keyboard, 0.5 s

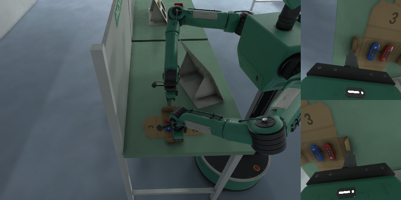R 103 931 869, 1 99 -11, -7 11 99, 0. L 121 932 624, 0 100 9, -6 -9 99, 0. Base. Camera 980, -1 72 70, 100 1 0

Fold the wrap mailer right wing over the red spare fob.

R> d1 f6 s10 i3 L> a1 f6 w10 k3
